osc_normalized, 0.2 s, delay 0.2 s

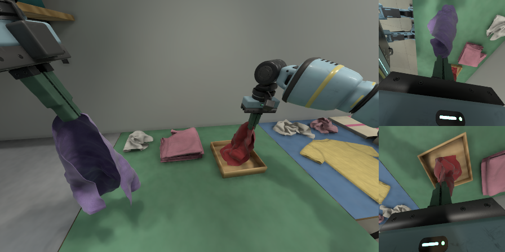R 621 -305 208, 0 0 -100, 11 99 0, 2. L 433 175 400, 0 -19 -98, 100 1 0, 2. Base. Head -6 34. Camera 223 -9 501, 82 -8 -57, -10 -99 0

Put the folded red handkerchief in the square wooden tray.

[0.000, -0.094, -0.073, -0.001, 0.003, 0.060, 0.98, 0.000, 0.000, 0.000, 0.000, 0.000, 0.000, 0.97, 0.000, 0.000, 0.000, 0.000, 0.000]
